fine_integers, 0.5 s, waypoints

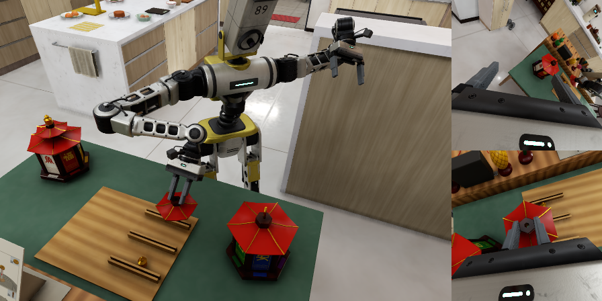R 419 -358 245, 45 -48 -75, -72 -69 1, 29. L 304 311 496, 74 -32 -59, -15 -94 32, 110. Base. Camera 1049 -472 953, -71 31 -63, 37 93 3
41875,-35786,24498,24891,-10556,9301,2891,30426,31061,49596,25196,-45,11802,11000,0,0,0

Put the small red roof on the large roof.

50999,-21080,31328,28502,-3196,10716,2284,30428,31074,49585,25191,-54,11801,11000,10,6,4
